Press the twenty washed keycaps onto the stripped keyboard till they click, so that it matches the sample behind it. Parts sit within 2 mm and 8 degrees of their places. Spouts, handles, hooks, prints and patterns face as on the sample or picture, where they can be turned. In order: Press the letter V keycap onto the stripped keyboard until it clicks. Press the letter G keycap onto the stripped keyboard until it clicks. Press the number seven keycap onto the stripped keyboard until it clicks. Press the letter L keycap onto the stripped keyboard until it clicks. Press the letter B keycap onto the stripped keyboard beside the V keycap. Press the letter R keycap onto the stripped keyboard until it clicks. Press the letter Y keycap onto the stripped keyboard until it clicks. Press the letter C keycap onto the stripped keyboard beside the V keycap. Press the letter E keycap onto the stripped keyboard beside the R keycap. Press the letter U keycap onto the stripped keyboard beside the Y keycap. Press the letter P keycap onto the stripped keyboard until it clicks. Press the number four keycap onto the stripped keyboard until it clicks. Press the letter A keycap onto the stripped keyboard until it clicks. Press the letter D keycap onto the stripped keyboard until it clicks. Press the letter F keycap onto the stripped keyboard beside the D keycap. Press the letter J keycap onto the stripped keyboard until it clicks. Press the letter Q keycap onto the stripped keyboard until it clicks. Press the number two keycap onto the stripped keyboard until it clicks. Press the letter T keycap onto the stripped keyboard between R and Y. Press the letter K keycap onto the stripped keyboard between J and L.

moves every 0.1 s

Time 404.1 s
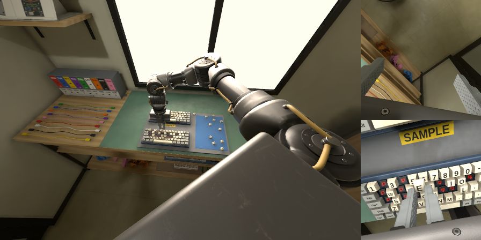C550 R472652359499599485600500494013e525559360 L354568250500600500416500446110e374487190 E467550

R470510486500503500500
R487509494
R496507498
R500504501
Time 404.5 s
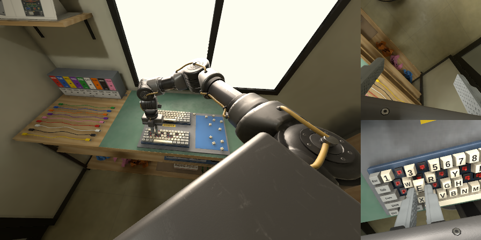C550 R461655354499599485599500490013e517562357 L354568250500600500416500446110e374487190 E467550

hold
R500500500
hold
hold
